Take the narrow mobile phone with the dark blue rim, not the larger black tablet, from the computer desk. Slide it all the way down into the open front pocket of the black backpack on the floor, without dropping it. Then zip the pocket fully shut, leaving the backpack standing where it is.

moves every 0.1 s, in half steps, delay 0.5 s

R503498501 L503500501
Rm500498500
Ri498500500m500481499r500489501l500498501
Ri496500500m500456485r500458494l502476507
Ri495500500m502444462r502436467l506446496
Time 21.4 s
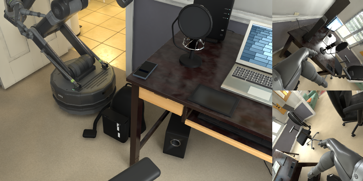C540 R388637531592533479466540415096t515488623i521606624m504606625r487607622l472604602e326665614 L505622622493526404405469499096t515512623i521394624m504394625r487393622l472396602e484670706

Rm502458456r503448447l507438468
Ri498500500m502481468r502475456l504462454
Rr501496479l502488462
Rm500499494l500500484
Ri500499500m500500495r500501495l501500494
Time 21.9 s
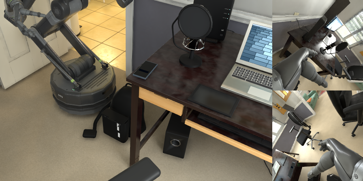C540 R388637531592533479466540415081t515488623i517606624m504562610r488564614l474578609e326665614 L505622622493526404405469499096t515512623i521394624m504394625r487393622l472396602e484670706

R508510503498496501500t500506501i499494501
R518526505496490504500t500511501i499489501
R532552506491480509500t500512501i500485501
R544572507487472511500t500513500i500487500
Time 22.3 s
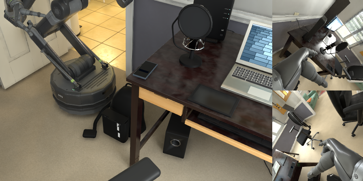C540 R388637531592533479466540415071t515488623i516605624m506543578r490539571l479539562e326665614 L505622622493526404405469499096t515512623i521394624m504394625r487393622l472396602e484670706

R552586510486468512500t500506501i500495501
R555590511485468514500t500521500i501481500m500500498r500500498l500501499
R555590513485468514500t500504500i500498500m500500501r500500499l500500501
R556592514485466514500t501512499i501489499m500500499r500501499l500500499
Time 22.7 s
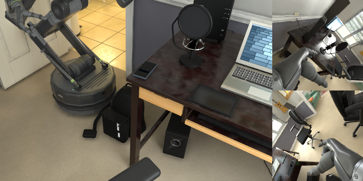C540 R391642531592535484471536412056t515498624i515594625m506543574r490540567l479539559e328666617 L504622622493526404405469499096t515512623i521394624m504394625r487393622l472396602e484670706

R557592516485466514500t500496499i500506499m500500501r500500501l500500501
R558592518485466514500t500495500i500505500
R558590518485466514500t499493500
R561592519485466514500
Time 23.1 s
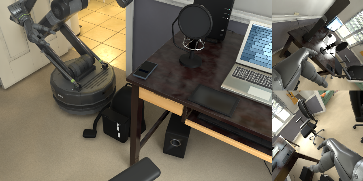C540 R401661534591542501489525404031t515514625i516577626m506543573r490540565l479539559e331669622 L505622622493526404405469499096t515512623i521394624m504394625r487393622l472396602e484670706

R561592519484468512500
R562592521485468514500
R562590521485466514500
R561590519485466514500
